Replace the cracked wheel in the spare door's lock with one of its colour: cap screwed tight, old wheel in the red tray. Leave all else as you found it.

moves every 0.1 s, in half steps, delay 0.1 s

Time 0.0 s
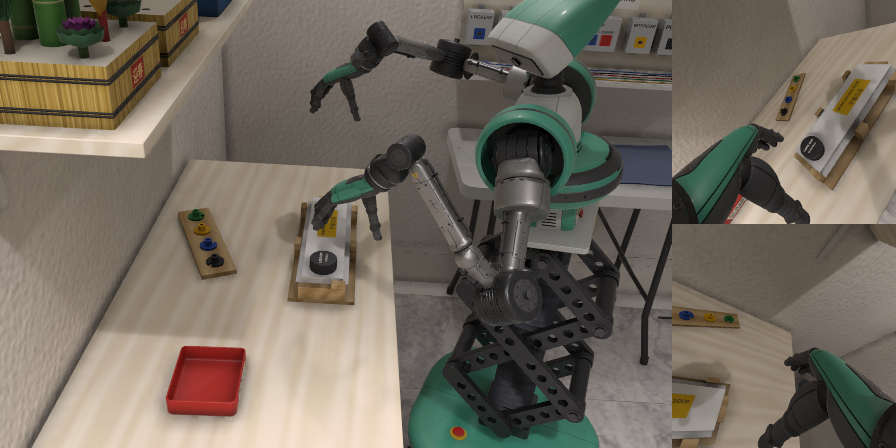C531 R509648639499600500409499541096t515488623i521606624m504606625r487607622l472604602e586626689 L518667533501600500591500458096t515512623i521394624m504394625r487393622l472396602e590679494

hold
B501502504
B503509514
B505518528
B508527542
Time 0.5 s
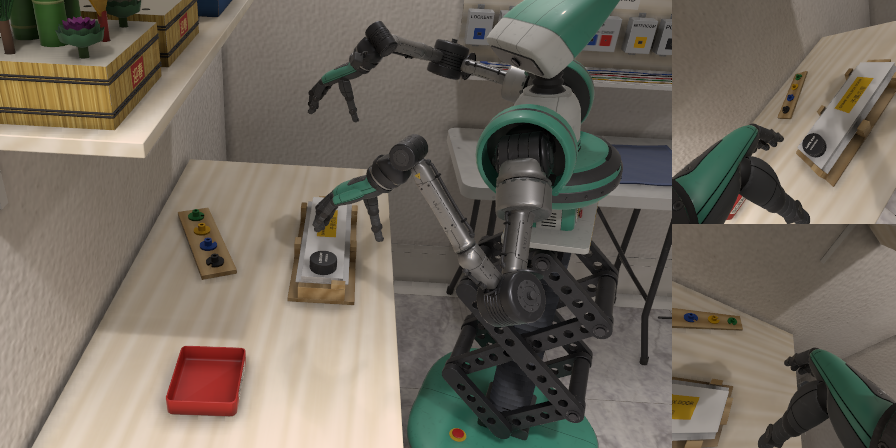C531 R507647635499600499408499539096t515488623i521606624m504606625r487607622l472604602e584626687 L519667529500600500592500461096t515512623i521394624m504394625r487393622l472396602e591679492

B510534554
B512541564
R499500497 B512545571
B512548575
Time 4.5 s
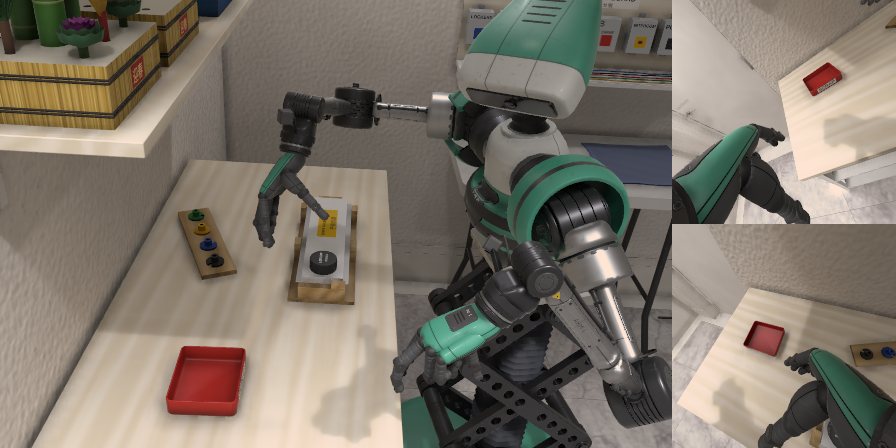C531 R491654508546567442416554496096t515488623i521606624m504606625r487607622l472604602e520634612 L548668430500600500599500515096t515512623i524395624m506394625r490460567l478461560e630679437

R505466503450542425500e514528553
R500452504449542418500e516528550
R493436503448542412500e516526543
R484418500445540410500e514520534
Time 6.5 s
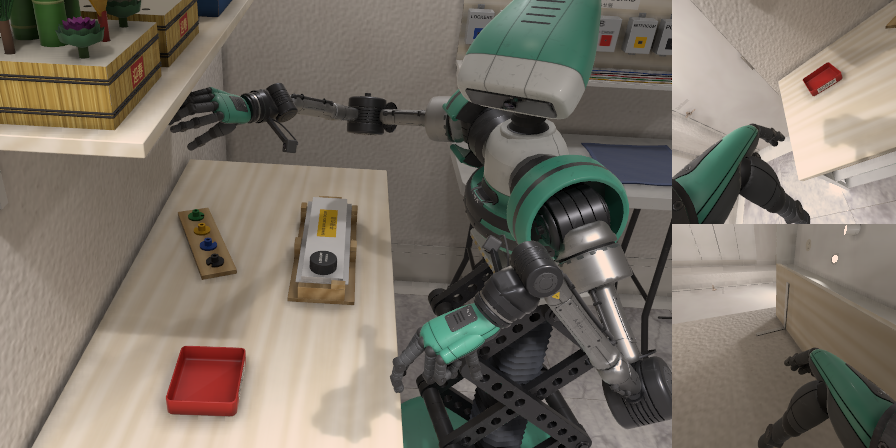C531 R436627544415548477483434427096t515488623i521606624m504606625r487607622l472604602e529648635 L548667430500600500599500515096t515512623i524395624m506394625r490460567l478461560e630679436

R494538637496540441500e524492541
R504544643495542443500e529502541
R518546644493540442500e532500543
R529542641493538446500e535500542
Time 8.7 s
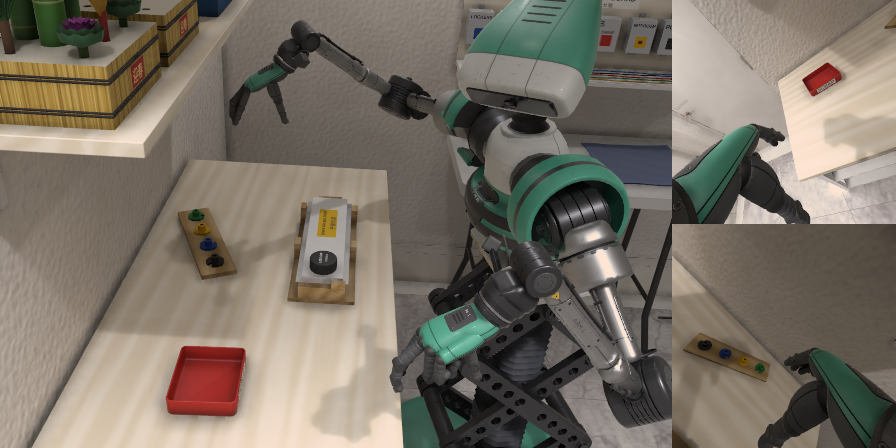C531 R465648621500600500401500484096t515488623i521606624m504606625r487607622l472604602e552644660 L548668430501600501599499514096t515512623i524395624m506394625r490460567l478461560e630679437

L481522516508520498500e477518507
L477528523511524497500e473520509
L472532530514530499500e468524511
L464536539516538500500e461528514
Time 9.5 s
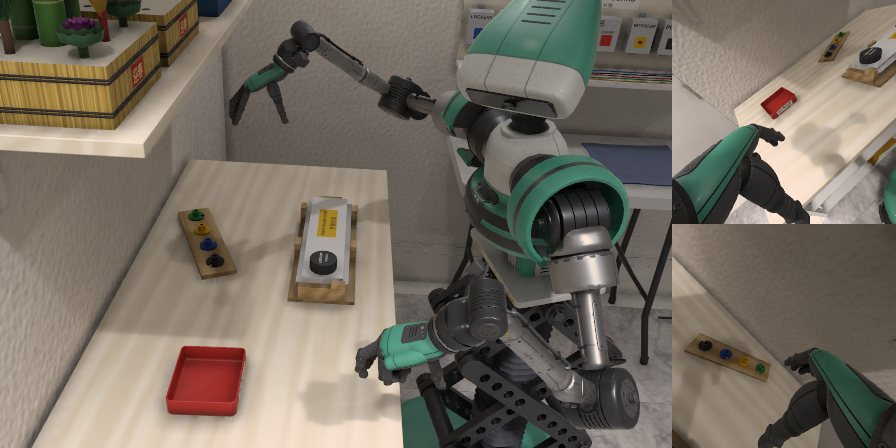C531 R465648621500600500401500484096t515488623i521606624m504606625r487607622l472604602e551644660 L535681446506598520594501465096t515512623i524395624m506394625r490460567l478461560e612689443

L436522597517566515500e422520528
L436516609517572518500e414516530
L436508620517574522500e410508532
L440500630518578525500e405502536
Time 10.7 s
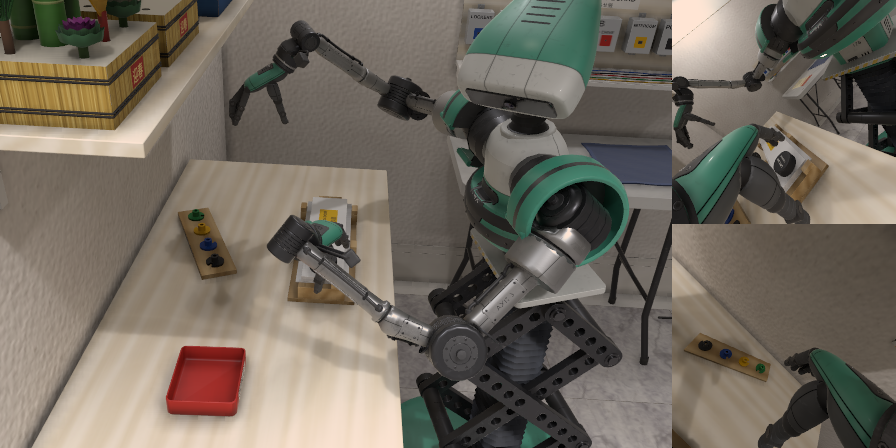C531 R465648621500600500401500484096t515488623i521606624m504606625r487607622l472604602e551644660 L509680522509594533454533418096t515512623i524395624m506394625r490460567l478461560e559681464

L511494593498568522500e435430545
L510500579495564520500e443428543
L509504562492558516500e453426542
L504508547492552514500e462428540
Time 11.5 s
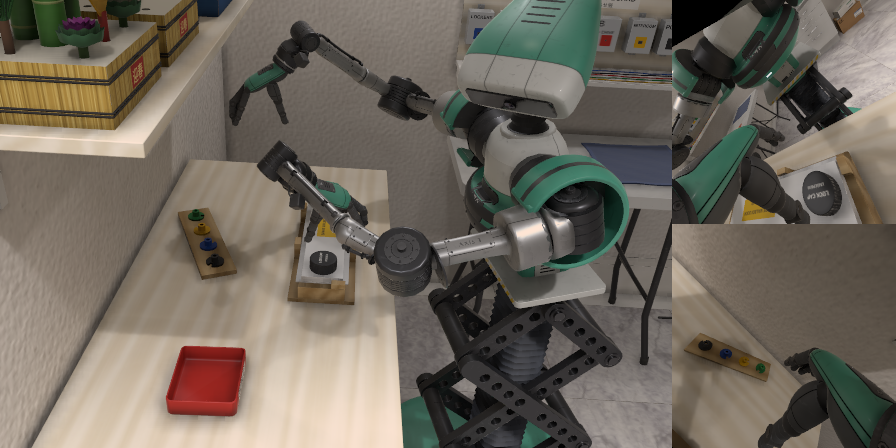C531 R465648621500600500401500484096t515488623i521606624m504606625r487607622l472604602e551644660 L512681549508598516402511482096t515512623i524395624m506394625r490460567l478461560e538651483

L487502499488524509500e491450527
L485498493489520507500e493454524
L485498491490516505500e496462521
L486496492491514506500e497466517
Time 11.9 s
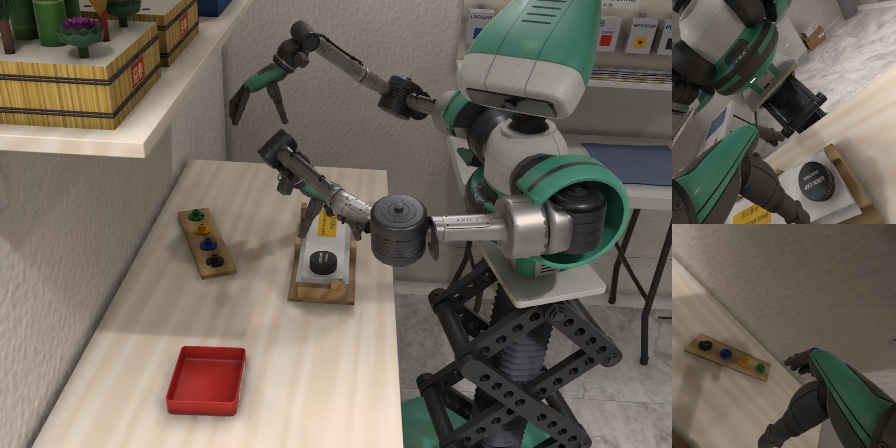C531 R465648621500600500401500484096t515488623i521606624m504606625r487607622l472604602e551644660 L509682549504600506400504500096t515512623i524395624m506394625r490460567l478461560e536640489

L488494493494510506500e500472512
L491496495495506504500e499482509
L495496497e500488504
hold
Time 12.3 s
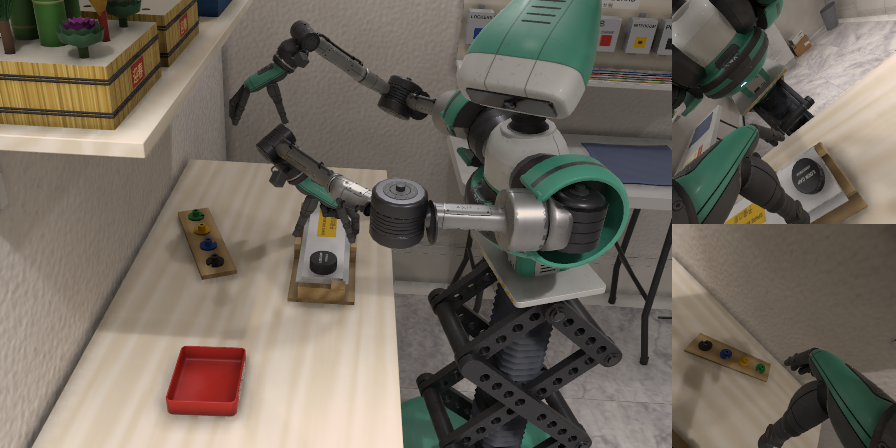C531 R465648621500600500401500484096t515488623i521606624m504606625r487607622l472604602e551644660 L506681547500600500400500508096t515512623i524395624m506394625r490460567l478461560e536634492

hold
hold
hold
hold
L501510498t500498500i500504501m500502500
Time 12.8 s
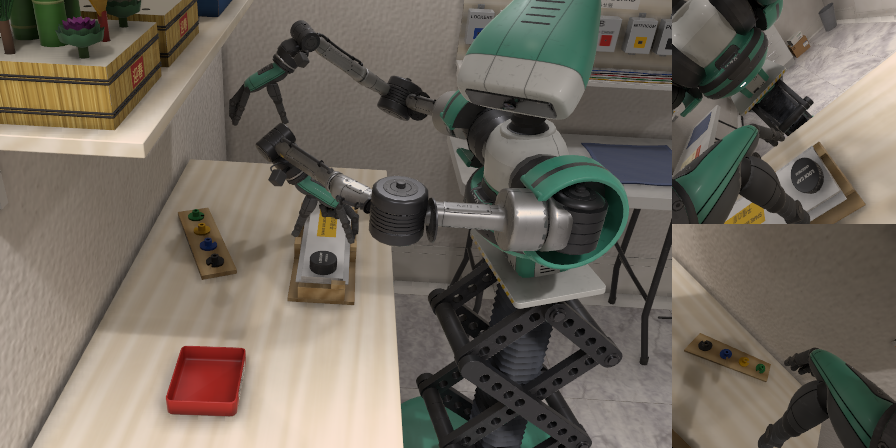C531 R465648621500600500401500484096t515488623i521606624m504606625r487607622l472604602e551645660 L506681547500600500400500508096t515512623i524395624m506394625r490460567l478461560e536634492

L501524498500502500500t500495501i500508501m500505500e501502498
L502542497e501502498
L502554497t500492501i500505500m500505500e501512498
L502554497i500505500m500505500
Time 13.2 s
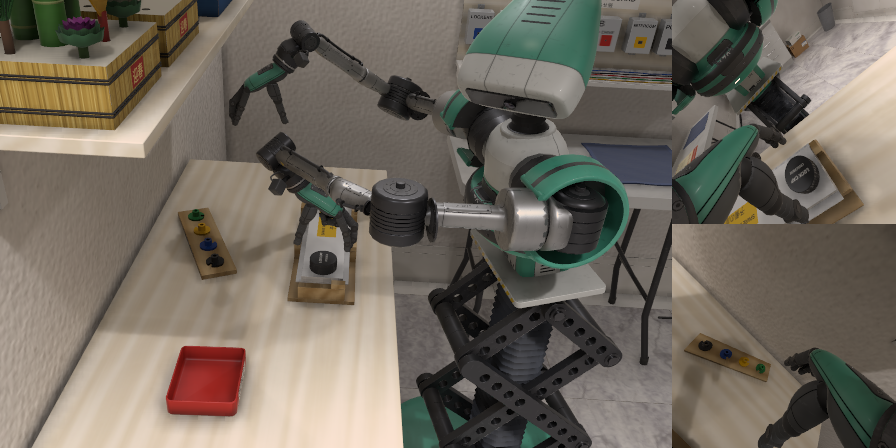C531 R465648621500600500401500484096t515488623i521606624m504606625r487607622l472604602e551644660 L506687546500600500400500509092t515508624i524402625m506398625r490460567l478461560e536634492

L501546498t500494500i500505500m500505500
L500532500t500495500i500505500m500505500
L500522500t500495500i500505500m500505500
L502510501t500495500i500505500m500505500
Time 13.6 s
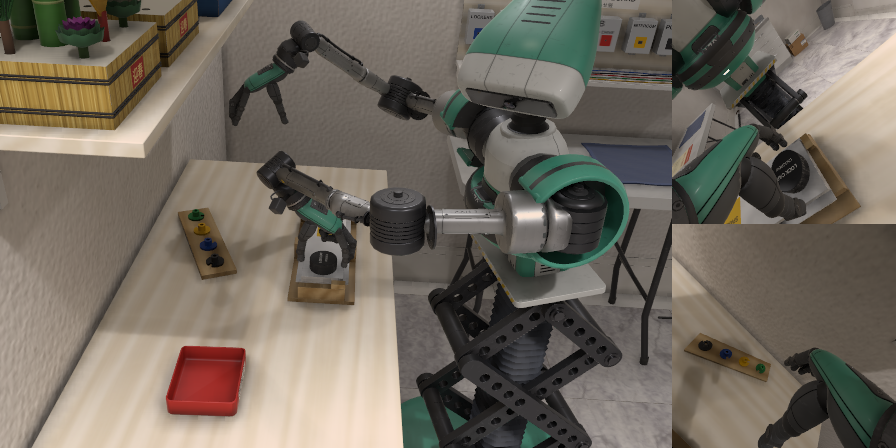C531 R465648621500600500401500484096t515488623i521606624m504606625r487607622l472604602e551644660 L506696546500600500400500509079t515500624i524408625m506404625r490460567l478461560e536639492

Lt500495500i500505500m501505500
Lt500495500i500505500m501505500
Lt500495500i500505500m500505500
Lt500495500i500505500m500505500
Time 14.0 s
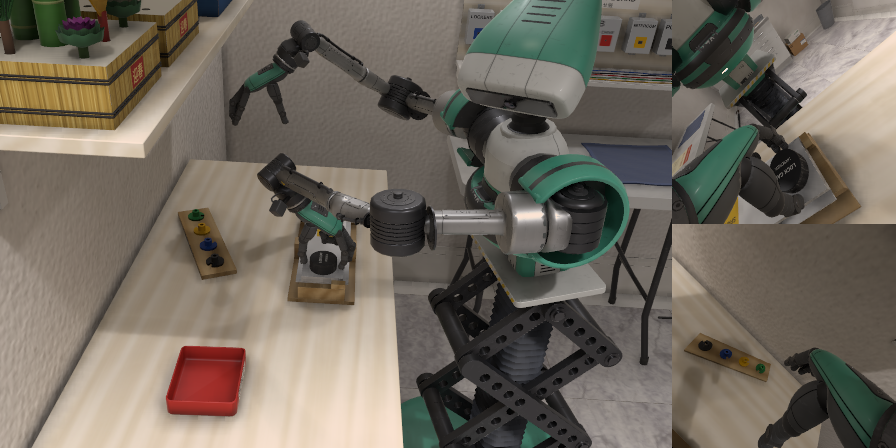C531 R465648621500600500401500484096t515488623i521606624m504606625r487607622l472604602e551644660 L506697546500600500400500509067t515494624i524414625m507410625r490460567l478461560e536639492

Rm500498500 Lt500495500i500505500m500505500
Ri498500500m500481499r500489501l500498501 Lt500496500i500505500m500505500
Ri496500500m500456485r500458494l502476507 Lt500496500i500505500m500505500
Ri495500500m502444462r502436467l506446496 Lt500496500i500499500m500505500
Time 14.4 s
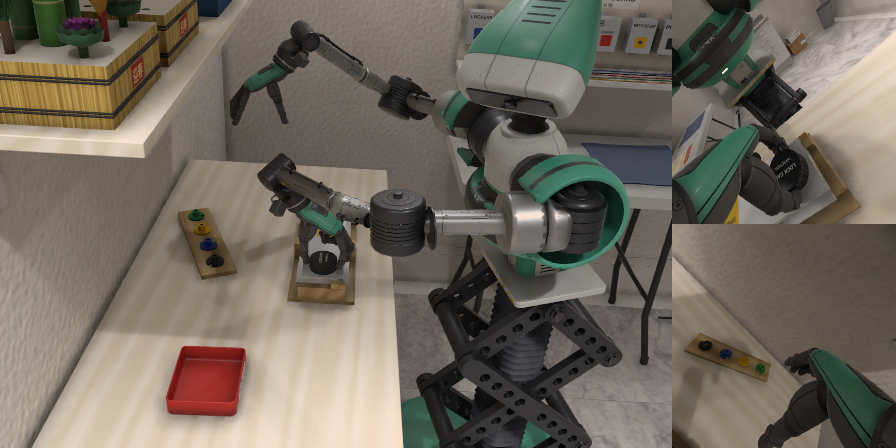C531 R465648621500600500401500484096t515488623i520606624m504596625r487601622l472603603e551644660 L506697546500600500400500509056t515489624i524419625m506416625r490460567l478461560e536639492

Ri496500500m502457456r503447447l507438468 Lt500501500i500499500m500505500
Rm502480467r502475452l504460454 Lt500501500m500505500
Rl502486464 Lt500497500i500503500m500501500r500500499l500500499
Rm500498493r500500493 Lt500495500m500501500r500500497l501499498
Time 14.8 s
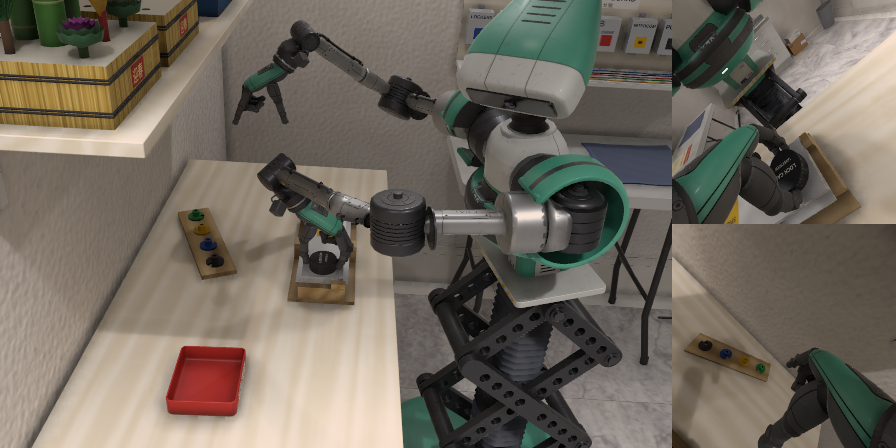C531 R465648621500600500401500484072t515488623i516605624m506544580r490540571l478538570e551644660 L506697546500600500400500509055t515490624i524419625m506420626r490460567l478461560e536639492

Rm500500495r500500498l501500497 Lt500494500l501500497
Rl501500498 Lt501488499i499506500m500506499r500500497
Rl501500498 Lt501476496i499512498m500512497r500500497l500500497
Rr500500499 Lt502467492i498517497m499516495
Rl500500498 Lt502468493r499500497l500499498
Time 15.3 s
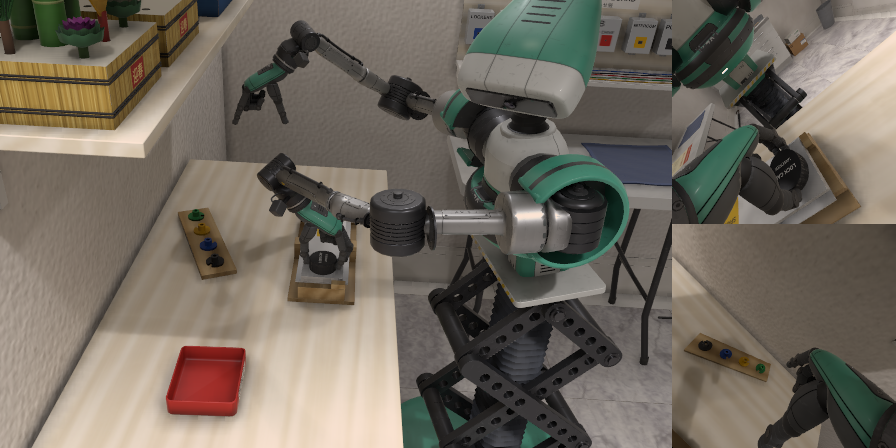C531 R465648621500600500401500484072t515488623i515605624m506544574r490540567l479538562e551644660 L506697546500600500400500509051t515487624i524421625m506420625r491460562l479461556e536639492

Lt503467492i498517497m499517495r499500497l501499498
Ll501499498
Rl500501499 Lm500516496r500499497l500499498
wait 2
Lr500499498l500499498
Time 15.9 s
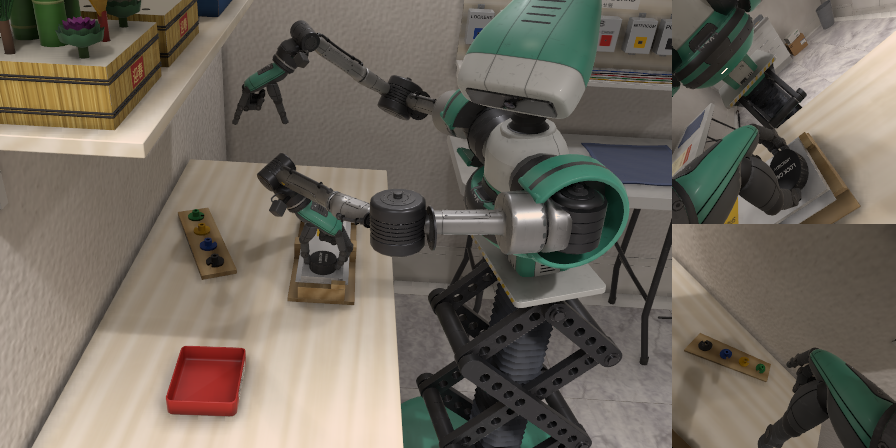C531 R465648621500600500401500484072t515488623i515605624m506544574r490540566l478539560e551644660 L506697546500600500400500509050t515486624i524421625m505421625r490459558l478459553e536639492

hold
L502498501
Lt502468492r500498499
hold
Ri500497501
Rt500506502i500489502 L500498500500492500500
Rt500511501i500484501 L500498500500482500500
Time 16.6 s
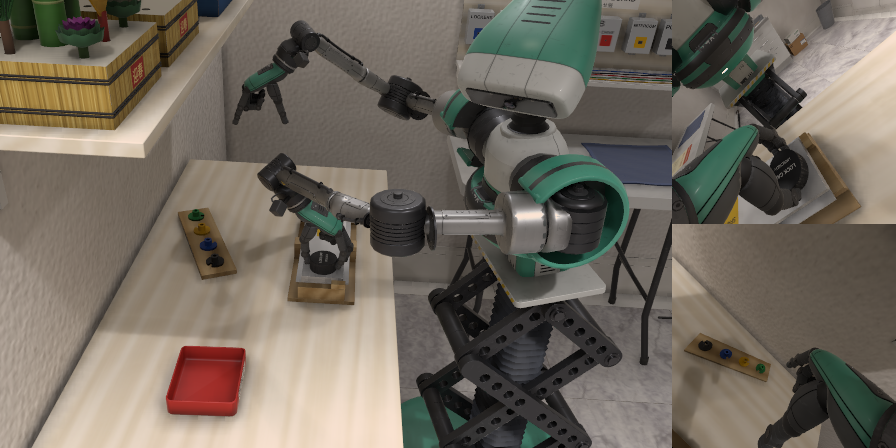C531 R465648621500600500401500484069t515488623i515602625m506544574r490540566l478539560e551644660 L506697546500600500400500507050t514486624i524421625m505421625r490457556l478458551e536640491

Rt500511501i500486500 L500498500500464500500
Rt500512500i500489500 L500498500500446500500e502502454
Rt500511500i500489500 L500498500500422500500t508468493m500517496
Rt500512500i500487500 L499498502502402501500e515504406
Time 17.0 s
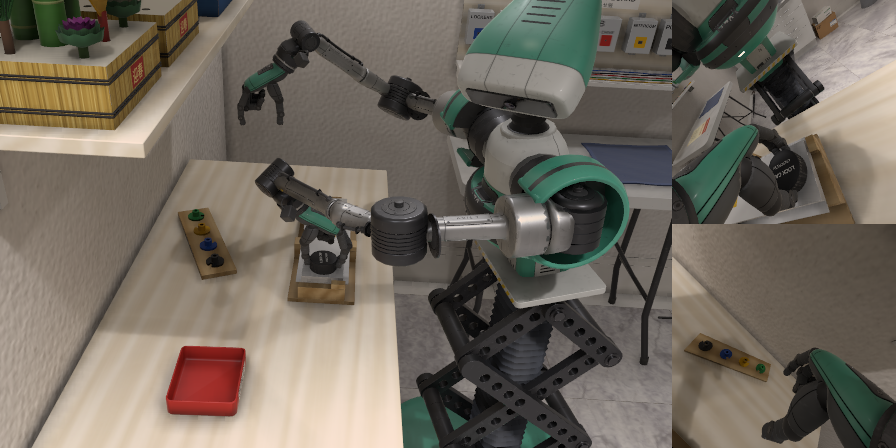C531 R465648621500600500401500484048t515502624i515586625m506544574r490540566l478539560e551644660 L507697546500600499402500479050t509486624i525422625m506420625r490457556l478458551e536640486

Rt500512500i500488500 L499498502502388501500t510468492
Rt500511500i500489500 L498498499502386501500e534496390
Rt500510500i500495500 L499498497503386499500
Rt500509500i500496500 L500498496502386501500e540474407
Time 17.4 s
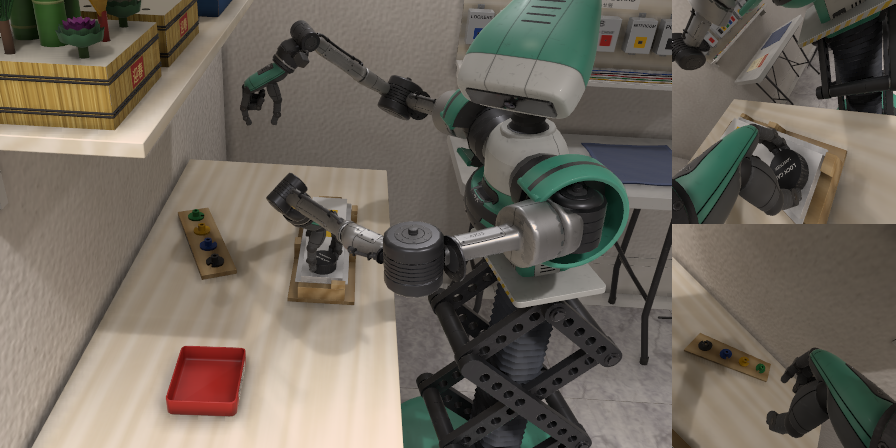C531 R465648621500600499401500484027t515516625i516572625m506543574r490540566l478539560e551644660 L506697547500600499446499416050t516486624i524422625m506421625r490457556l478458551e540641466

Rt500501499i500496499 L501496498502394501500
Rt501510498i501485497m500500498r500501498l501500498 L500496500502408501500e528440454
Rt500503500i499500500m500500501r500501500l501500500 L500496500502416501500
Rt500509499i500494499m500500499r500500499l500500499 L500496500502422501500
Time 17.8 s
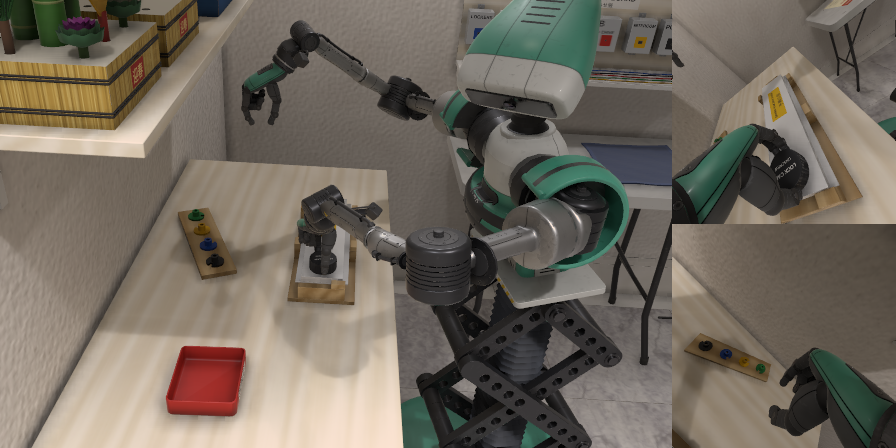C531 R465647621500600500401500484014t516524624i516563624m506543573r490540565l479539559e551644660 L506697546500600499515499401050t517486624i524421625m506421625r490457556l478458551e547633451

Rt499499501i499507502m500500501r500500501l500500501 L504498500503426499500t501467492e507466492
L502496501501426498500e501508494
Rm500500501r500500501 L500498500501420498500
L497496501502410501500
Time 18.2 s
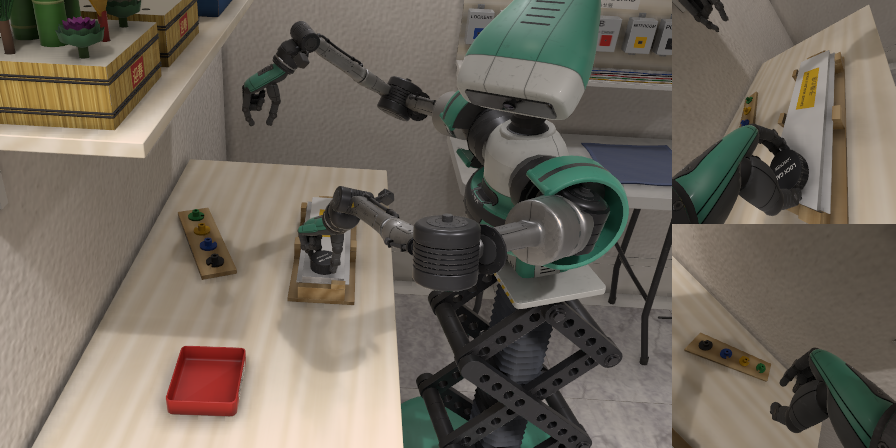C531 R465648621500600500401500484016t515525624i515568626m506543574r490540566l479539560e551645660 L507697546501600500570499429050t515486624i524421625m506421625r490457556l478458551e548628450

L499496502502402501500
L501496503502394501500
L499498502500388500500e458514580
L499498502500386500500
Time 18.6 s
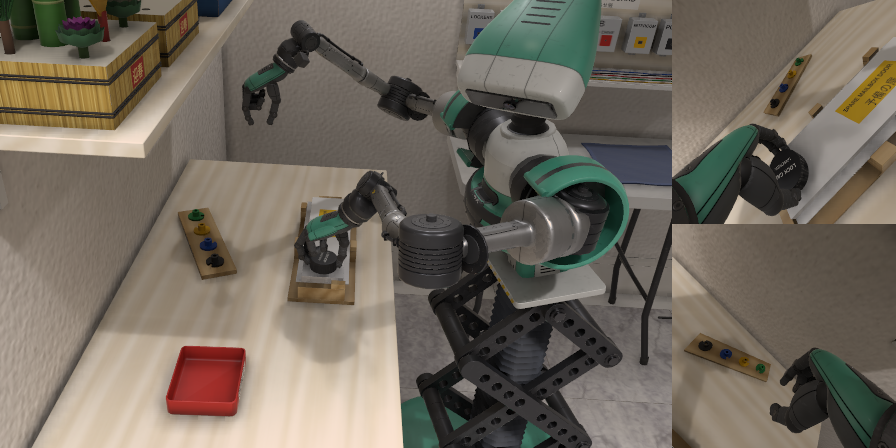C531 R465648621500600500401500484016t515524624i515568626m506543574r490540566l479539560e551645660 L507697546501600501599500484050t515486624i524421625m506421626r490457556l478458551e544630456

L499498502498386499500e465520600
L502498501498386499500e472520600
L504498500498392499500e481494594
L504498500498408499500e488468582
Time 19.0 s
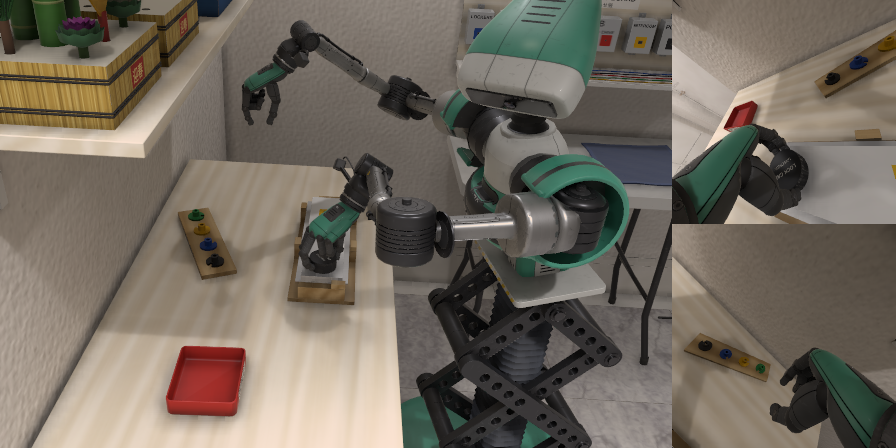C531 R465648621500600500401500484016t515524624i515568626m506543574r490540566l479539560e551644660 L506697546500600501579500561050t515486624i524421625m506421626r490457556l478458551e537634476

L502496501498430499500t502480497i499510499m500510498e495462562
L502496501501454498500t500497500i500502500m500502500
L502498501501474498500t500501500i500499500m500499500
L503500499499492497500t500501500i500499500m500499500e500512504
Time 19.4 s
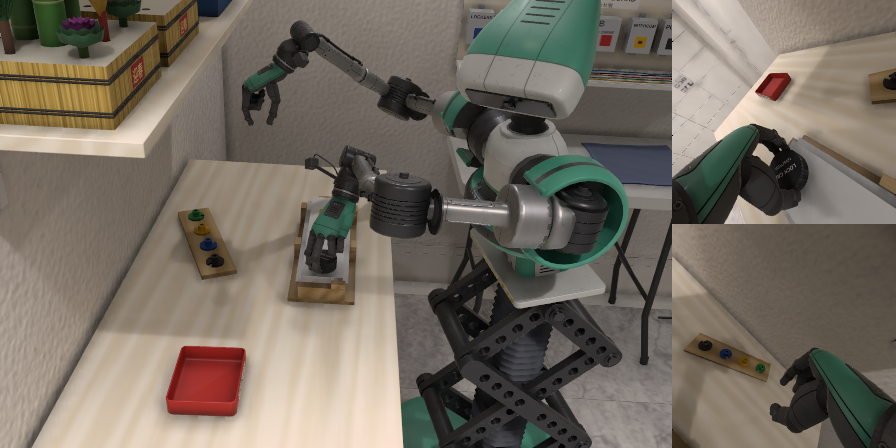C531 R465648621500600500401500484016t515524624i515568626m506543574r490540566l479539560e551644660 L506696546499600501544500590053t514488624i525420626m506419626r490457556l478458551e536630489

L502498501498510499500t501501500i500498500m500498500
L502498501500532500500t501502500i500498500m500498500e501504479
L500498500500556500500t501507500i499493500m500493500r500502502l500501502
L499500497500580500500t500508500i499491500m500491500r500501504l500501503
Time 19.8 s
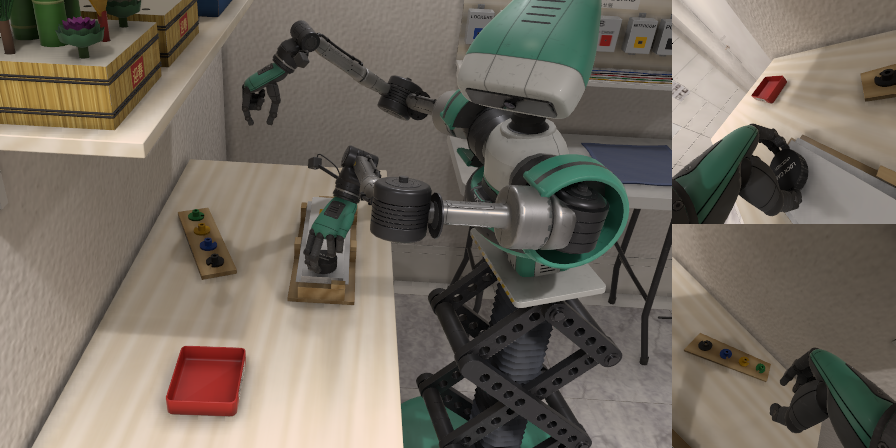C531 R465648621500600499401500484016t515524624i515568626m506543574r490540566l479539560e551644660 L506696547500600500562500578059t515490624i524417626m506416626r490457556l478458551e536630485

L499498497499598502500t500506500i499493500m500494500r500502507l501503504
L501498498499604502500t500502500i500498500m500499500l501501505e521470415
L501498498500604500500r500501503
L500500500500604500500r500500502l500500503e533480410
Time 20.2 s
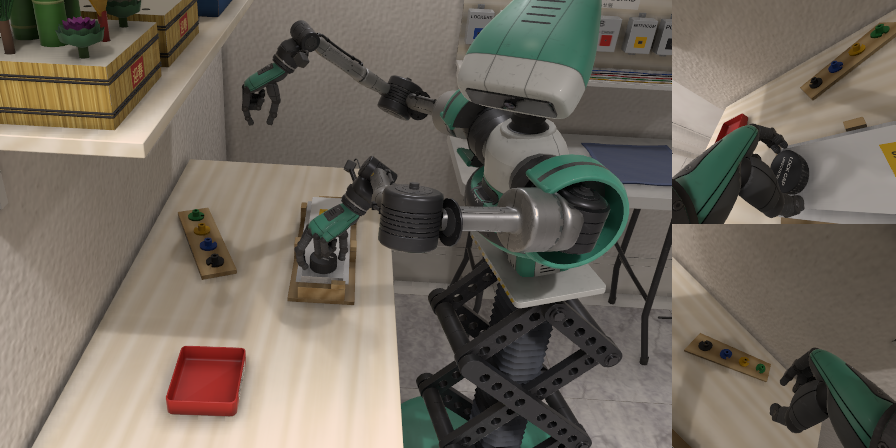C531 R465648621500600499401500484016t515524624i515568626m506543574r490540566l479539560e551644660 L506696546500600500596500527071t515496624i524410626m506410626r490459562l479461556e538626473

L500500500500604500500t500499500m500500499r500500502l500501502
L499498497500604500500l500500502e539490425
L499498497500600500500r500500502
L499500497500590500500l500500501e525488463
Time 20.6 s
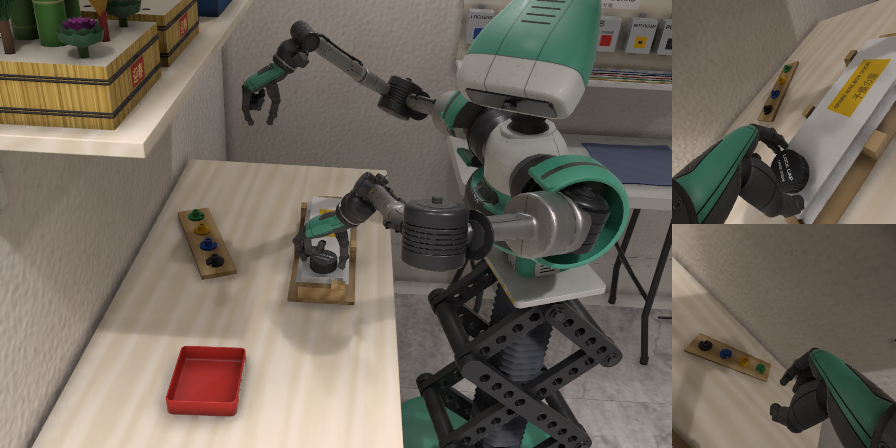C531 R465648621500600499401500484016t515524624i515568626m506543574r490540566l479539560e551644660 L507696546500600499588499453070t515495624i524411626m506411625r490459564l478461559e545623456

L498500499500580500500
L497498501503574499500r500501501
L497498501503570499500
L498500499500568500500e497552493
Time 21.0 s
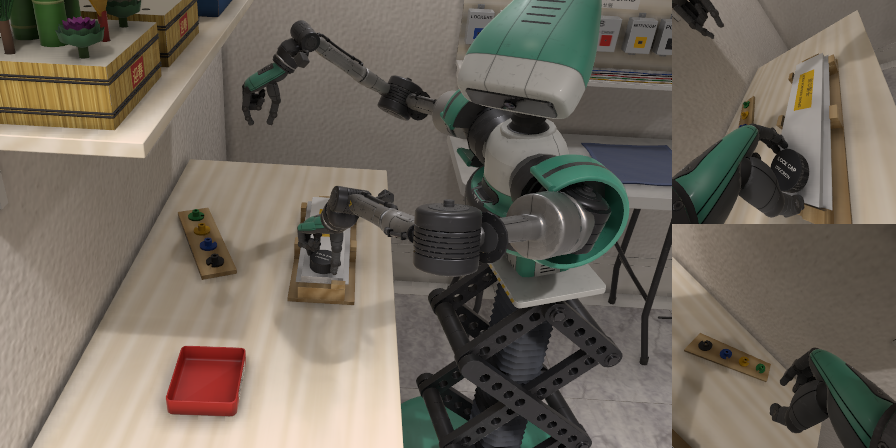C531 R465648621500600500401500484016t515524624i515568626m506543574r490540566l479539560e551644660 L507696546500600500548500412070t515495624i524411626m506411625r490460566l478461559e549621451

L498502499500576500500e493590500
L499502497498588499500
L501502498498598499500
L502500501500604500500
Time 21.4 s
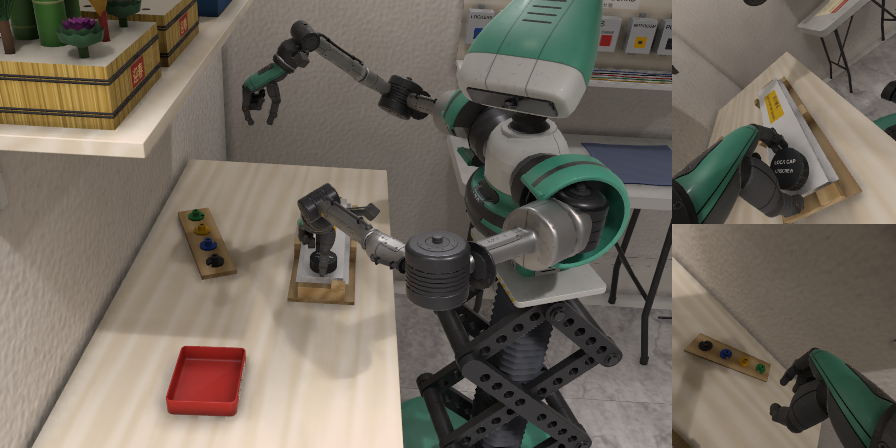C531 R465648621500600500401500484016t515524624i515568626m506543574r490540566l479539560e552644660 L506696546500600499492499400070t515495624i524411626m506411625r490460566l478461559e547636452

L501500503500606500500
L502500501500606500500
L502500501499606502500e466498599
L502500501499606502500e471480602
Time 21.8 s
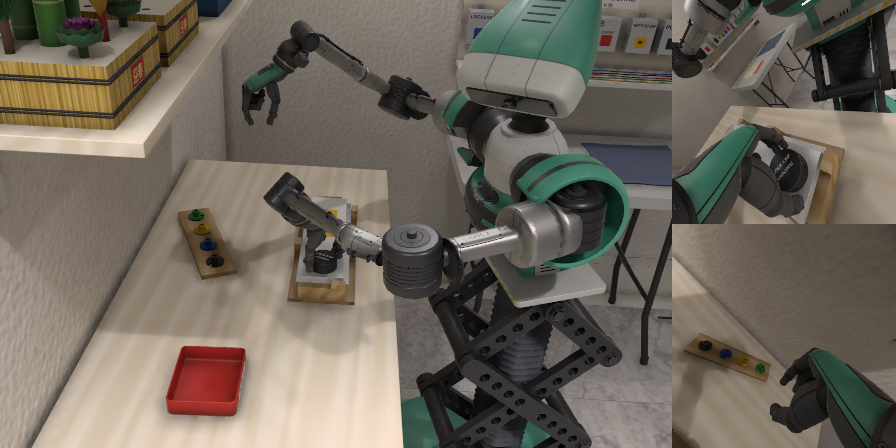C531 R465648621500600500401500484016t515524624i515568626m506543574r490540566l479539560e552644660 L507696546501600501426501433070t515495624i524411626m506411625r490460566l478461559e540643467

L500498500497598501500t500495500i500503499m500505500
L500498500496584502500
L500500500496566502500t500495500i500504500m500505500
L500500500496544502500t500496500i500506500m500505500e498488541
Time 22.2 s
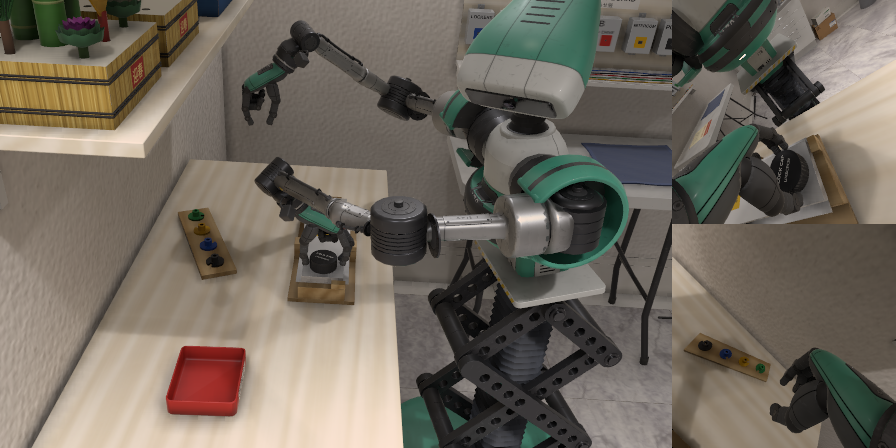C531 R465648621500600500401500484016t515524624i515568626m506543574r490540566l479539560e551644660 L507696547501600501400501492062t515491624i524414625m506415625r490460566l478461559e536640486

L498500499499524502500t500496500i500506500m500505500
L498500499499510502500t500501500i500505500m500505500
Li500505500m500505500
Li500505500m500499500
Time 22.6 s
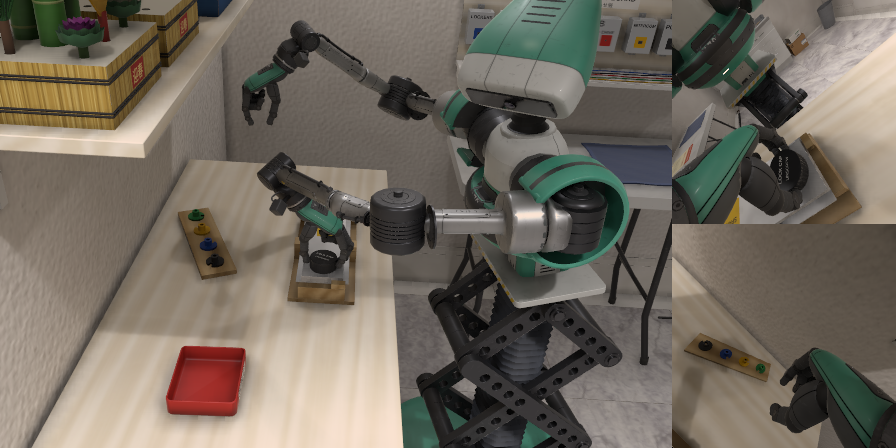C531 R465648621500600500401500484016t515524624i515568626m506543574r490540566l479539560e551644660 L507696546500600500400500509055t515490624i524420625m506420625r490460566l478461559e536639492

Lt500489499m500504499r500500499
Lt501476497i499509499m500509498r500500497l501499498
Lt502466493i498515497m500515496
Lr500500497l501499497
Lt503467493i498518497m500516496r500500497
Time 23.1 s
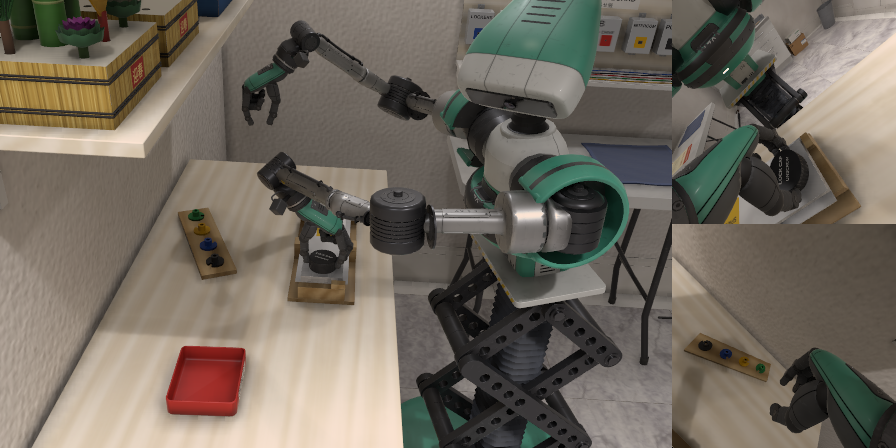C531 R465648621500600500401500484016t515524624i515568626m506543574r490540566l479539560e551644660 L506696546500600500400500508051t515488624i524422625m506422625r490460564l479460558e536639492

Ll500500498
Lr500500497l500500498
Lr500500497l500500498
L498500499500498500500
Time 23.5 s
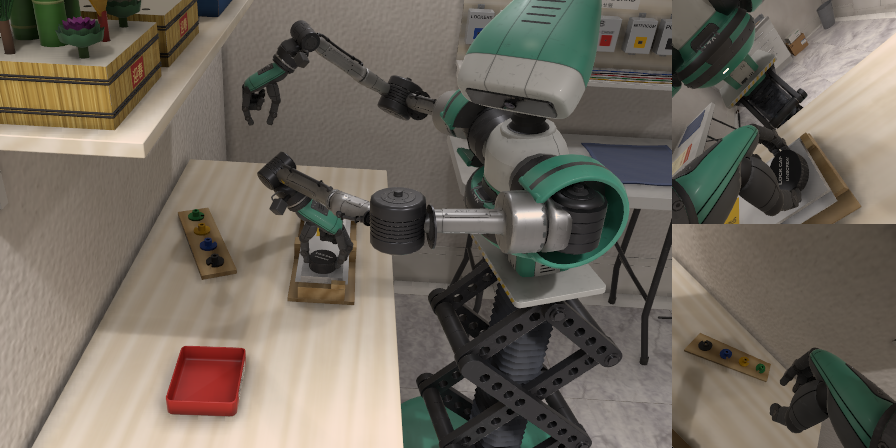C531 R465648621500600500401500484016t515524624i515568626m506543574r490540566l479539560e551644660 L506696546500600500400500508050t514488624i524422625m506422625r491460561l479460555e536639492

L498500499500480500500r500499497l500499498
L499500497500456500500
L499500497500430500500e505506438
L499500497500408500500m499516496r499499499l500499498
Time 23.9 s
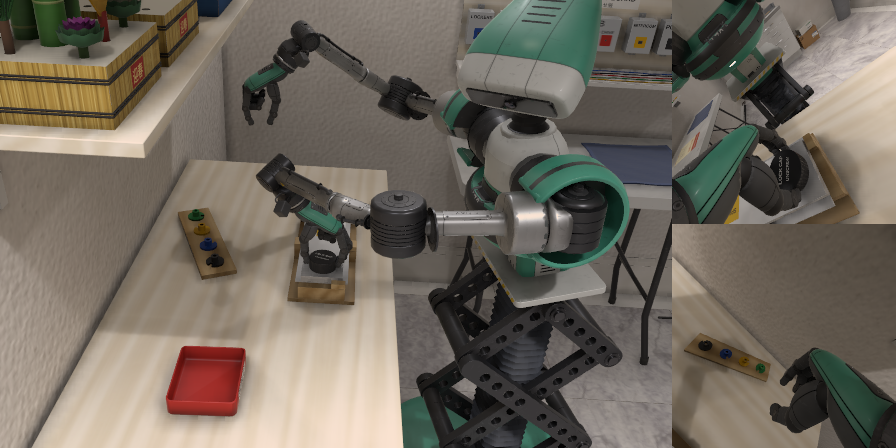C531 R465648621500600499401500484016t515524624i515568626m506543574r490540566l479539560e551644660 L506696546500600500400500494050t514487624i524422625m506422625r491459558l479459553e536640489

L497498498502396501500e517504398
L498498496502392501500
L498498496503392499500t505467493r500498499e532494398
L498498496503392499500
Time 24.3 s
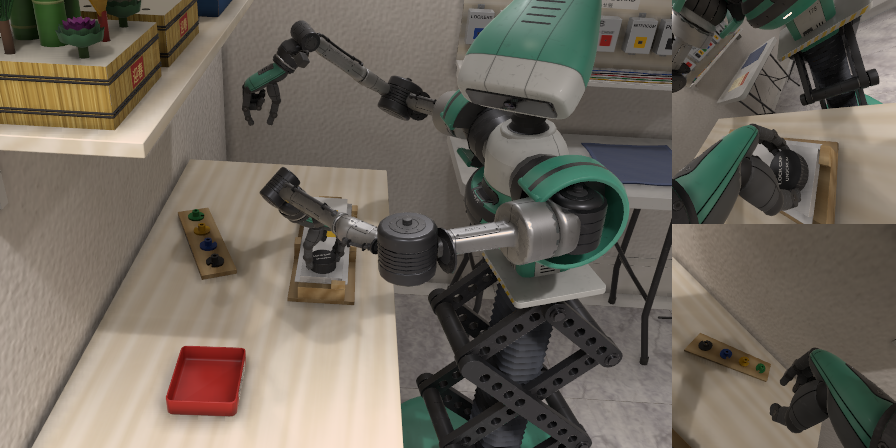C531 R465648621500600499401500484016t515524624i515568626m506543574r490540566l479539560e551645660 L506696546500600499435499424050t514487624i524422625m506422625r490459557l478458551e541640465

L498498496502392501500
L499498497502394501500e536456433
L498496499502406501500e526434457
L500496500502418501500
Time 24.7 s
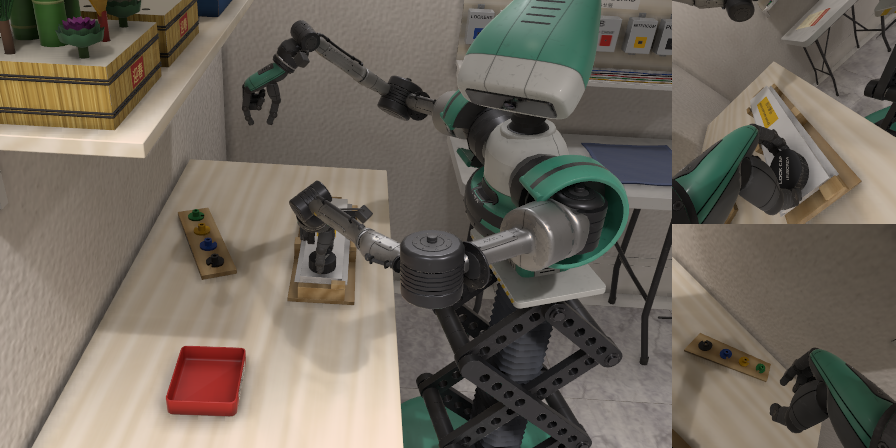C531 R465648621500600499401500484016t515524624i515568626m506543574r490540566l479539560e551644660 L506696546500600499504499400050t515487625i524421626m506422625r490457556l478458551e547632451

L500496500502424501500e512428496
L501496498502428501500e507454500
L503498499502430501500e502502497
L503500499501426498500t501468492e496544495
